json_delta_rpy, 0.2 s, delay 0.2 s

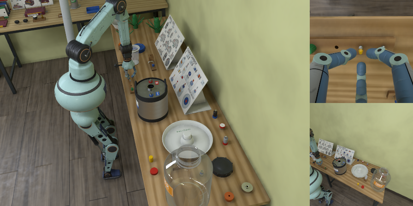R 286 233 62, -1 0 -100, 51 86 -1, 21, tips 0 -19 146, 16 9 146, -16 9 146. Base. Camera 166 -1625 1460, 12 73 -67, 98 -21 -6

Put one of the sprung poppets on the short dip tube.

{"arm": {"position": {"x": -0.5, "y": -0.2, "z": -8.2}, "rotation": {"roll": -0.2, "pitch": 0.1, "yaw": 0.1}}}
